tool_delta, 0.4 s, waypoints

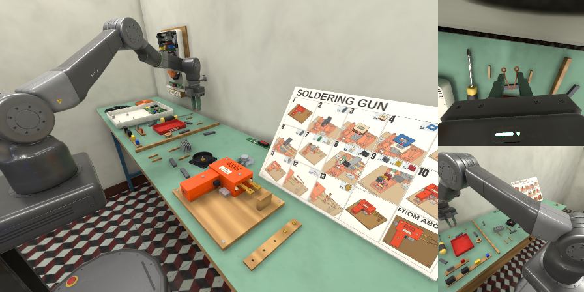R -145 328 1098, 0 100 0, 76 0 -65, 27. Base. Camera 402, -3 47 88, 100 5 0

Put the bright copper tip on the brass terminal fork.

R422626474501500468495 B500500500
